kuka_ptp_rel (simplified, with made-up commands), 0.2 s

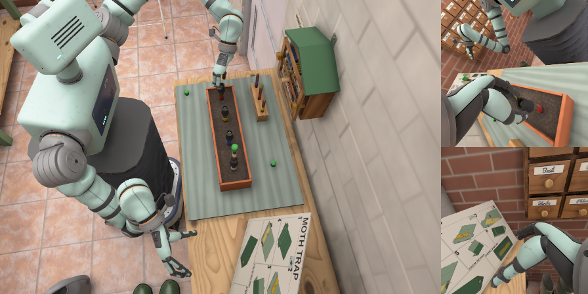R joints 33 17 23 144 52 -163 148, 430 -412 1044, 75 -2 -66, -4 -100 -2, 81, tips 13 -10 103, 18 89 104, 3 90 105. L joints 122 75 -123 106 -42 58 73, 449 193 974, 8 -2 -100, 30 95 1, 31, tips 13 -17 105, 20 -61 106, 6 -61 106. Torso joints 217. Base. Camera 531 -505 1857, -6 44 -90, 99 10 -2

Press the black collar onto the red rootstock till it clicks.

R: PTP_REL {A1 0.00, A2 -0.01, A3 0.05, A4 0.03, A5 0.03, A6 -0.01, A7 -0.02}
L: PTP_REL {A1 -0.65, A2 -1.16, A3 -0.20, A4 -4.07, A5 -0.14, A6 6.15, A7 -2.41}
L: GRIP(31.3)
